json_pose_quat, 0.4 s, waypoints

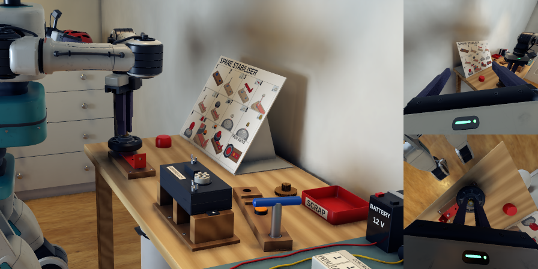R 355 42 96, 0 0 -100, 64 77 0, 22. L 335 410 270, 80 -57 -17, -53 -81 24, 128. Base. Camera 122 -1586 560, 26 92 -28, 96 -27 2
{"right": {"position": [0.355, 0.042, 0.096], "rotation": [0.002, -0.339, -0.941, 0.001], "gripper": 0.022}, "left": {"position": [0.335, 0.410, 0.270], "rotation": [0.272, 0.752, -0.142, 0.583], "gripper": 0.128}, "base": [0.000, 0.000, 0.000]}

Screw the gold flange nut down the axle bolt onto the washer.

{"right": {"rotation": [0.001, 0.118, -0.993, 0.001]}}
